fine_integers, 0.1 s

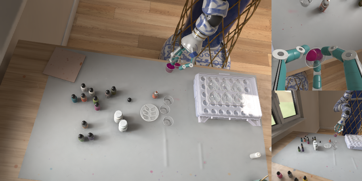R 514 -314 85, 36 -34 -87, -63 -78 4, 32, tips 0 -26 147, 16 10 144, -23 14 147. Camera 1065 -510 944, -42 3 -91, -11 99 9
51357,-31353,8470,26937,-9421,6898,3183,0,-2595,14653,1640,959,14438,-2268,1428,14681

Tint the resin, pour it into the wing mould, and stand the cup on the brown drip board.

51580,-31187,8444,25709,-8343,6076,1711,0,-2087,14443,1629,956,14440,-1794,753,14431
